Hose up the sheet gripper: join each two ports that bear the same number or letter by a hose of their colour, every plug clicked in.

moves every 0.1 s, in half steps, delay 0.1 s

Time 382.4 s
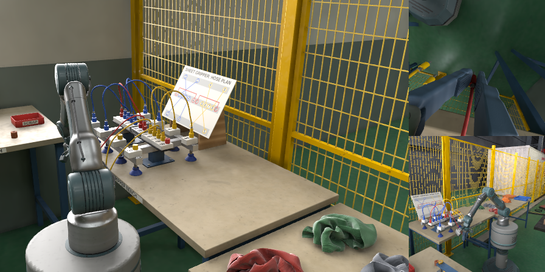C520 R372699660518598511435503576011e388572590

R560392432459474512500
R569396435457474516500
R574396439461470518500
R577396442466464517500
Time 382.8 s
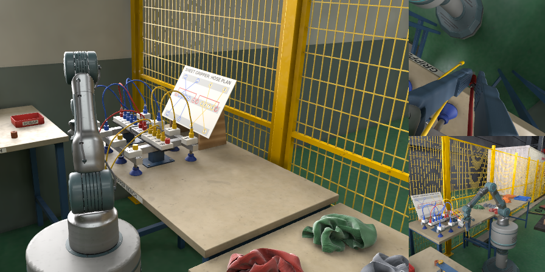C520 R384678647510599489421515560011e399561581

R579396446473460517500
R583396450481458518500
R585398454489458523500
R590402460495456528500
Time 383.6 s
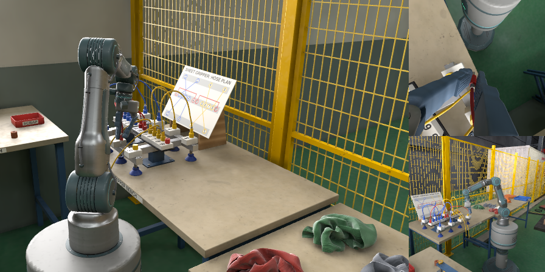C520 R419641633489597479401489503011e419547558

R624452525539454516500
R626466538545454507500
R624478549547456503500
R616494565545456497500
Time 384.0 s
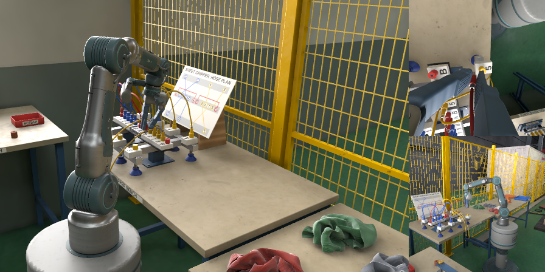C520 R441633638481598498406481471011e427545551

R604512576541458495500
R571532572530468493500
R539544558519480496500
R508542536509490496500
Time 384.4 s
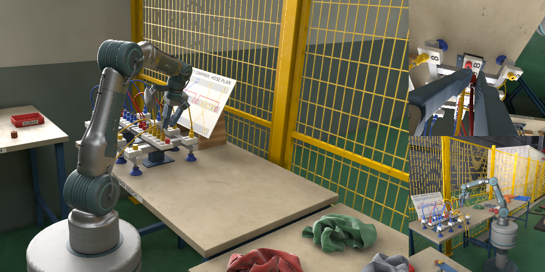C520 R462636653479596519419494441011e435548557

R494534519
R491520504
hold
hold
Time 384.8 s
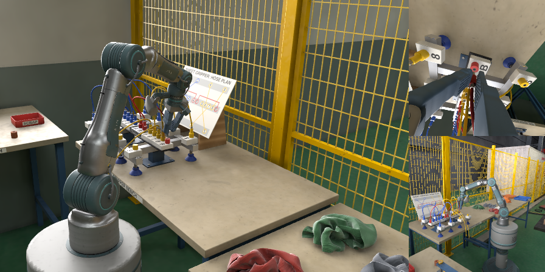C520 R462642657480596521421496439011e437550562

hold
R499504498
R498512497
R498514497
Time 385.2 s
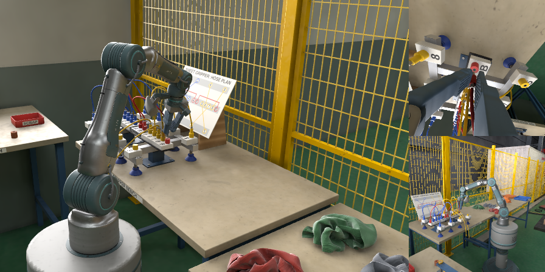C520 R462642657480596521421496439011e437550562

R498512497
R500508497
R500508497
R500508497
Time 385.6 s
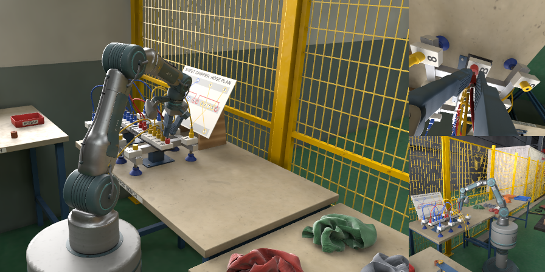C520 R461646657480596521421496439011e437551563

R500510497
hold
hold
hold
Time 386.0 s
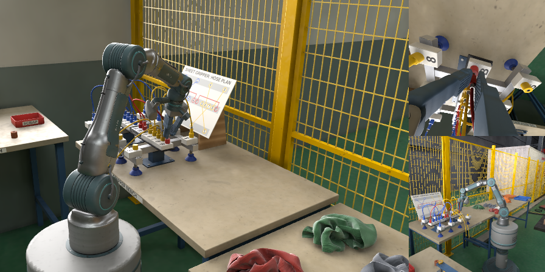C520 R461647657479596521421496439011e437551563

hold
R499508498
R499514498
R499520498
R499524498
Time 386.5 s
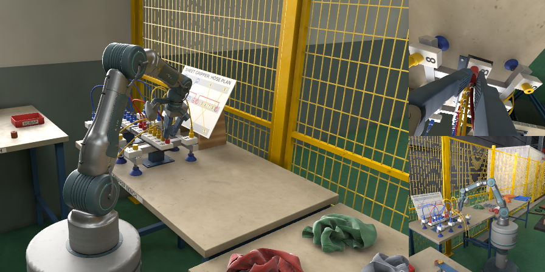C520 R462647657480595522421497439011e438551563

R499530498
R499532498
R499526498
hold
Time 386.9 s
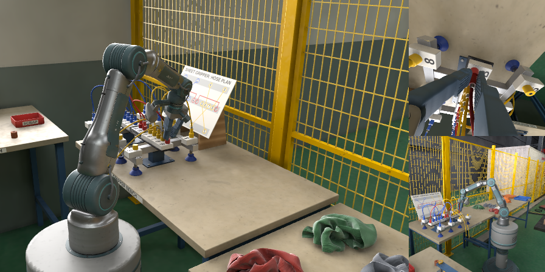C520 R462649657479595523421497439012e438551564

hold
R498524497
R498516497
R498506497
R498500497
R498496497
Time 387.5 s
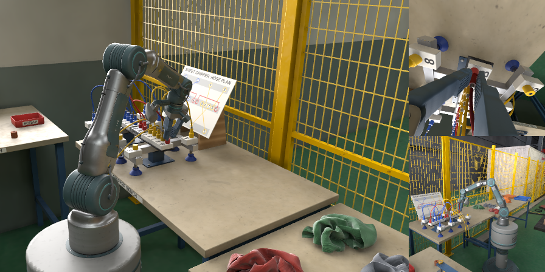C520 R462649657479595522421497439012e438551563

hold
hold
R498494497
R498492497
hold
